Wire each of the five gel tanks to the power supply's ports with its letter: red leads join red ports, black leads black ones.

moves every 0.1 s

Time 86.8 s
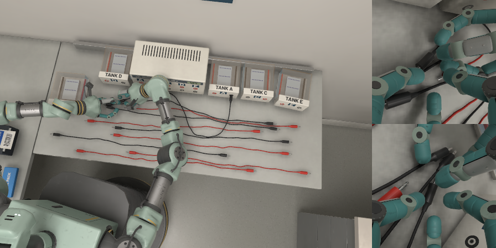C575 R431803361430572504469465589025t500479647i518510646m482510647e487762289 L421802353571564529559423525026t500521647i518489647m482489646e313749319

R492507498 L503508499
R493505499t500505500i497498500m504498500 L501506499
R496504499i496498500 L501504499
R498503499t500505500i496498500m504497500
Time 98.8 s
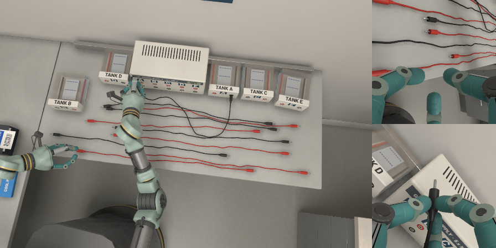C575 R445759362493540592595473518009t500488646i509505646m488508647e469771249 L386778296568564536557424530026t500521647i518490647m482490646e281733256

B497497551
B498498537
B499499518
hold
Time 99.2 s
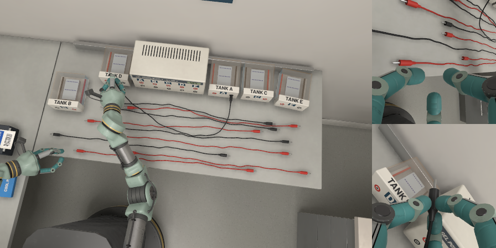C575 R428759364486539591593473526009t500488646i509505646m488508647e461771255 L376777293564564542554423535026t500521647i518490647m482490646e274733242

hold
hold
hold
hold
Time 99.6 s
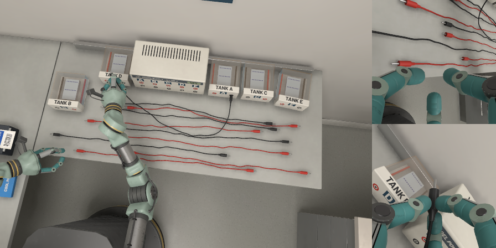C575 R429759365486540591593473526009t500488646i509505646m488508647e461771255 L376777294564564541554423535026t500521647i518490647m482490646e274733242

R501498498
hold
R505505497499504500500
R511518494498511500500
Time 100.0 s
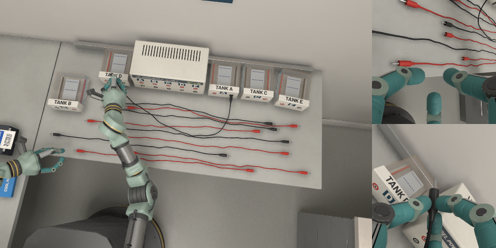C575 R429759365486540591593473526009t500488646i509505646m488508647e461771255 L376777294564564541554423535026t500521647i518490647m482490646e274733242

R517533490497518499500
R523545487496523499500
R526551486496526499500
R527555486496527499500e480522485
